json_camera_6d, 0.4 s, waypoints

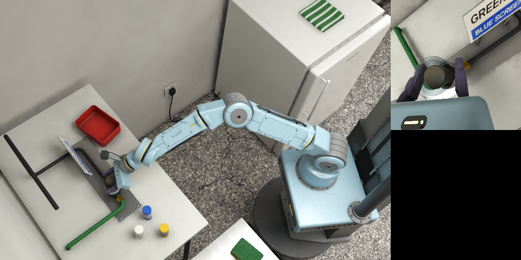R -314 161 1587, -79 45 42, -24 -85 46, 54. Base. Camera 1583, 5 -49 -87
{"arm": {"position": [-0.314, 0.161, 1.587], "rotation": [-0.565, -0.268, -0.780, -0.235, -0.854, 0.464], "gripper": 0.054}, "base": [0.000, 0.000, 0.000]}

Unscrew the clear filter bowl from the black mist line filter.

{"arm": {"position": [-0.319, 0.166, 1.580], "rotation": [-0.479, -0.092, -0.873, -0.554, -0.740, 0.382], "gripper": 0.044}, "base": [0.000, 0.000, 0.000]}
